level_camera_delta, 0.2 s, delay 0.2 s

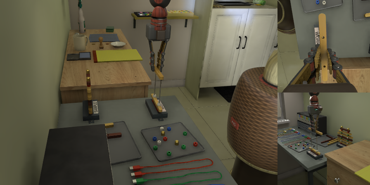R 86 383 977, 1 100 0, -98 1 -20, 15. Base. Camera 1384, 1 46 89, 100 -3 0

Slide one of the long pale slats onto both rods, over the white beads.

R513515502500500500485 B500500500
